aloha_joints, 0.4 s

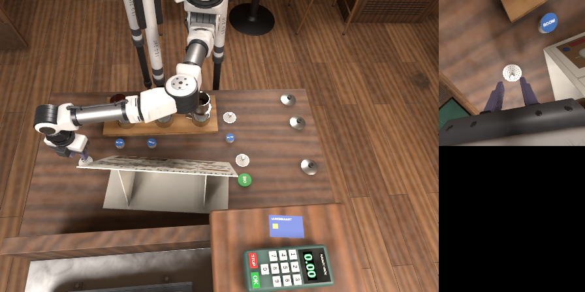R joints 32 97 94 79 -97 -86 -70, 431 -573 69, 0 -1 -100, 65 76 -1, 34. Torso joints 637. Base. Camera 980 -415 973, -35 28 -89, 49 87 7
[0.564, 1.689, 1.649, 1.372, -1.696, -1.508, -1.225, 0.31, 0.637, 0.000, 0.000, 0.000]

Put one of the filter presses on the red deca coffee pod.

[0.567, 1.646, 1.691, 1.373, -1.663, -1.458, -1.228, 0.20, 0.637, 0.000, 0.000, 0.000]
